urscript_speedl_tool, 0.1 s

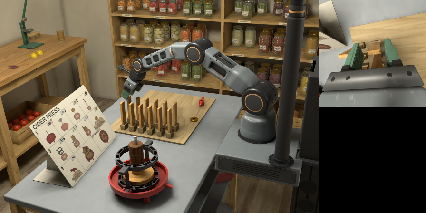R -201 799 1788, -46 86 20, 40 0 92, 48. Base. Camera 971, -2 44 90, 100 5 0

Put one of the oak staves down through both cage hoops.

speedl(in_tool([-0.019, -0.001, 0.040, 0.00, 0.00, 0.00]), a=5)
rq_move(124)
set_base([0.000, 0.000, 0.00])
